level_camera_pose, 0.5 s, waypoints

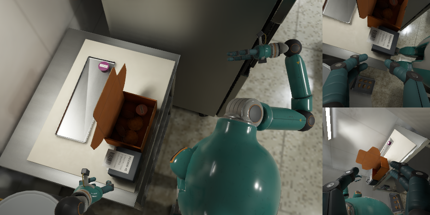R 302 924 625, -99 16 -4, 13 88 46, 72, tips 0 -49 146, 12 40 147, -12 40 147. L -207 979 121, 14 90 41, 99 -14 -3, 37, tips 0 27 145, 12 -27 147, -12 -27 146. Base. Camera 1186, 1 92 39, 100 -1 0
R575731406401516496513588546072t500500500i500500500m500500500 L448745280514590541599486497037t500500500i500500500m500500500 B500500500

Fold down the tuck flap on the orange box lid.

R551735409401501488503598479040t500520500i500487500m500487500 L436730304509585552599488503037t500500501i500501501m500501500
